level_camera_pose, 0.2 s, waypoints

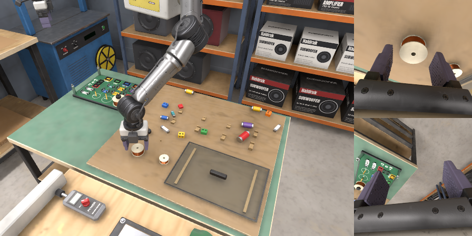R -656 447 1255, 0 100 0, -32 1 95, 94. L -156 692 640, 0 100 0, 100 0 1, 64. Base. Camera 744, 0 66 75, 100 0 0
R336612564500600500468501595094 L461673410500600500600500501064 B500500500

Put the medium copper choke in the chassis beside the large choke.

L461676410500600500600500508064
